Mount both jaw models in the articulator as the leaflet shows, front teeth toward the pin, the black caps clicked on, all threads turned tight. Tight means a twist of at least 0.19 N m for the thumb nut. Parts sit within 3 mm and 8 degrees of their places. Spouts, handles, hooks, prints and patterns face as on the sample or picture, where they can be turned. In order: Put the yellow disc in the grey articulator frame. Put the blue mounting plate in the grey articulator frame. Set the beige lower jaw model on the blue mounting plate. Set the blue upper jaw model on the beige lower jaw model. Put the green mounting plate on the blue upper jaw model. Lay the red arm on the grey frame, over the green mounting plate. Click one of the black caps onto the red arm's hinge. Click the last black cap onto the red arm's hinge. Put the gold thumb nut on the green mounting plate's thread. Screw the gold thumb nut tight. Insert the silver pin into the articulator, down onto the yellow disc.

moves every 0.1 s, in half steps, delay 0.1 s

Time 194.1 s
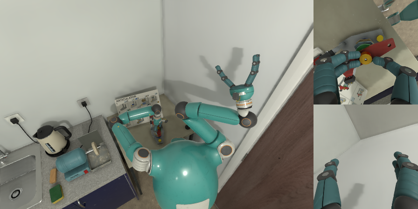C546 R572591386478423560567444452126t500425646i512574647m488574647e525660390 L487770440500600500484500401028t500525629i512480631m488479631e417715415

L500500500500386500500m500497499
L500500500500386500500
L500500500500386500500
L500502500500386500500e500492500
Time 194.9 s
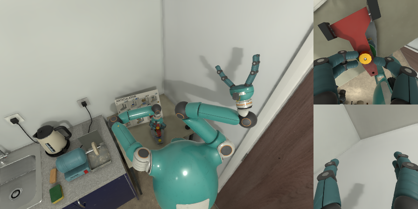C546 R572591386478423560567444452126t500425646i512574647m488574647e525660390 L487770440500600500599500485031t500525629i512477631m488476630e416713415

L500500500500386500500
L500500500500388500500e500490500
L500500500500388500500
L500500500500386500500
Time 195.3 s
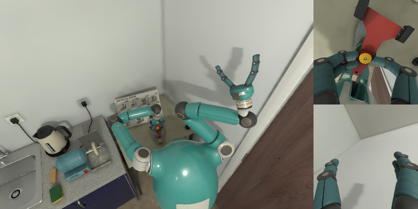C546 R572591386478423560567444452126t500425646i512574647m488574647e525660390 L487770440500600500571500570031t500525629i512477631m488476630e416712415

L500500500500386500500
L500502500500386500500
L500500500500386500500
L500500500500386500500
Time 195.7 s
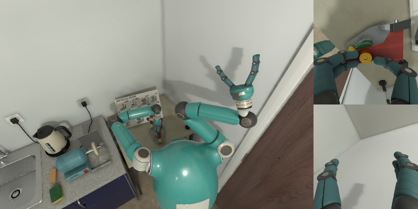C546 R572591386478423560567444452126t500425646i512574647m488574647e525660390 L487770440500600500495500600031t500525629i512477631m488476630e416711415

L500500500499386501500e503490500
L500502500499386501500
L500500500500386500500
L500502500500386500500t500494500i500504500m500504500
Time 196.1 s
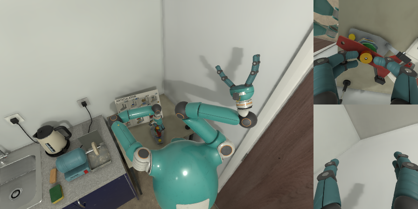C546 R572591386478423560567444452126t500425646i512574647m488574647e525660389 L487770440500600500429500571031t500525629i512477631m488476630e417710415

L500500500500386500500t500493500i500505500m500505500
L500500500500394500500i500505500e500490500
L500500500500434500500t500502500i500505500m500505500
L501500499500474500500t500503500i500505500m500505500
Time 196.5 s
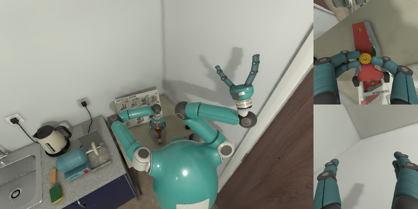C546 R572591387478423560567444452126t500425646i512574647m488574647e525660390 L487770441500600499400500501021t500520630i512481631m488481630e417709415

Li500505500m500505500
Li500499500m500505500
Li500498500m500505500
L500502500500522500500t500495499i500503499m500502499
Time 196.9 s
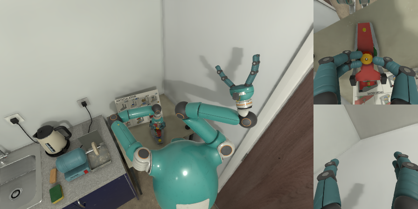C546 R572591386478423560567444452126t500425646i512574647m488574647e525660390 L487770440500600500400500496021t500523630i512485631m488485631e417708415

L500504500500558500500t500489495i500509496m500506496
L499504499500582500500t500483492i500513494m500510494
L499506499500592500500t500483491i500514493m500512493
L499506499500594500500m500513493
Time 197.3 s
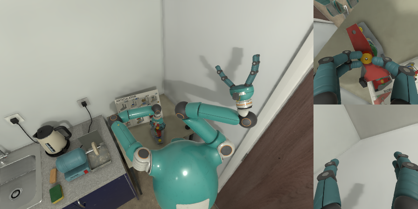C546 R572591386478423560567444452126t500425646i512574647m488574647e525660390 L487770440500600500411500546019t500521629i512485631m488485631e417710415

L499506499500594500500
L499504499500594500500
L500504500500594500500i500515492
L500504500500594500500
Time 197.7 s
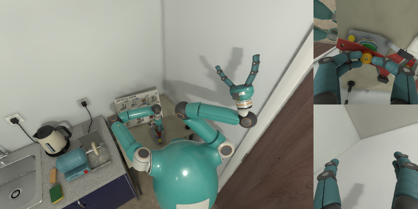C546 R572591387478423560567444452126t500425646i512574647m488574647e525660390 L487770440500600500460500592018t500521629i512485631m488485631e416711415

L499504499499584501500
L499504499499560501500
L500500500500472500500
L499500501
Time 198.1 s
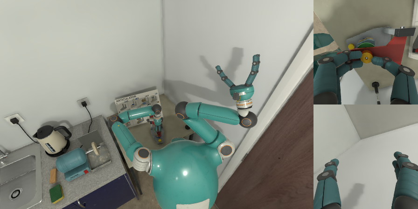C546 R572591386478423560567444452126t500425646i512574647m488574647e525660390 L488770440500600500497500600018t500521629i512484631m488487631e417712415

hold
hold
hold
L497502500500504500500t500481489i500518490m500514491
L497506500500512500500t500480488i500519489m500515490
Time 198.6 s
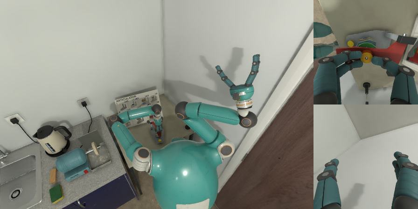C546 R572591386478423560567444452126t500425646i512574647m488574647e525660390 L488770440500600500478500598018t500521630i512484631m488487631e417712415

L497508500499518499500
L500508500499520499500
L500508500500516500500
L500508500500510500500
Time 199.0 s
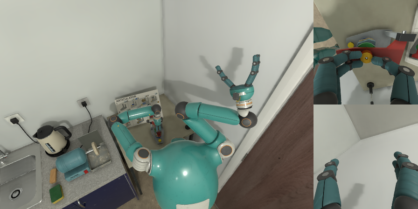C546 R572591386478423560567444452126t500425646i512574647m488574647e525660390 L487770440500600500490500600018t500521630i512484631m488487631e416712415

hold
hold
hold
L500510500499510499500
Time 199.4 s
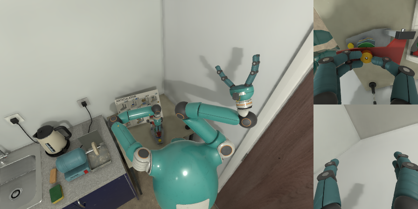C546 R572591386478423560567444452126t500425646i512574647m488574647e525660390 L487770440500600501492499600018t500521630i512484631m488487631e416712415

L500512500499518499500
L500512500500520500500
L500514500499518501500
L499514501499514501500
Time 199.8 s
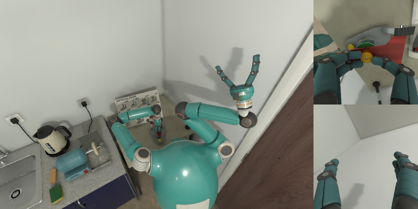C546 R572591386478423560567444452126t500425646i512574647m488574647e525660390 L487770440500600501502499600017t500521629i512484631m488488630e416712415

hold
hold
L499510501499500499500
L499508501
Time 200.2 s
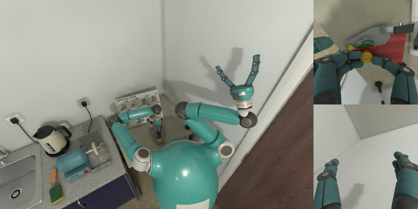C546 R572591386478423560567444452126t500425646i512574647m488574647e525660390 L487770440500600500506500600017t500520629i512484631m488488630e416712415

L501506501500500500500
L501504501500498500500
L501502501
L501500501
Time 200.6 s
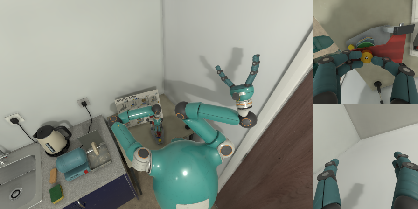C546 R572591386478423560567444452126t500425646i512574647m488574647e525660390 L487770440500600500504500600017t500520630i512484631m488488630e416712415

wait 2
Lt500489494i500511495m500507495
Lt500500499i500501500m500501500
Lt500502500i500499500m500498500
Lt500503500i500497500m500497500
Lt500504500i500496500m500495500
Lt500507500i500492500m500489500
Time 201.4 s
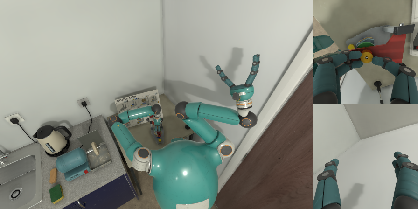C546 R572591386478423560567444452126t500425646i512574647m488574647e525660390 L488770440501600500504500600021t500522629i512483631m488486631e416712415

Lt500505500i500492500m500489500
Lm500491500
hold
hold
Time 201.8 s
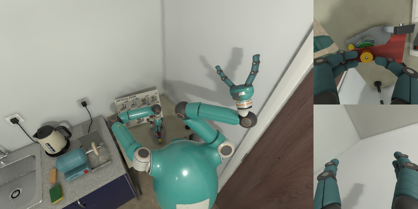C546 R572591386478423560567444452126t500425646i512574647m488574647e525660390 L488770440501600500505500600036t500528629i512474631m488474631e416712415

Lt500499500
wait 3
L504496501
L511492502t500496500i500505500m500504500
L530488503t500495500m500505500
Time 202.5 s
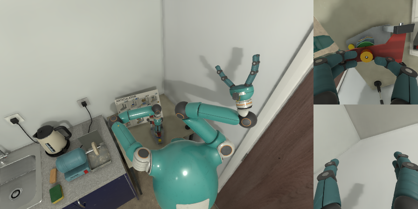C546 R572591386478423560567444452126t500425646i512574647m488574647e525660390 L488769440501600500504500600036t500527629i512474631m488474631e417712415

L550488505i500505500m500505500
L575488510497498500500t500497500
L592492515t500500499i500502499m500502499
L604494521t500495497i500506497m500506497
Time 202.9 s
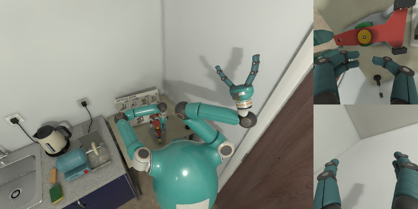C546 R572591386478423560567444452126t500425646i512574647m488574647e525660390 L501767442500600499504501600026t500522629i512479631m488479631e426711421

L608496525500500500500t500501499i500502499m500501499
L610496529t500495498i500505498m500505498
L607498535499500499500t500501502i500498502m500498502
L603498539497500500500
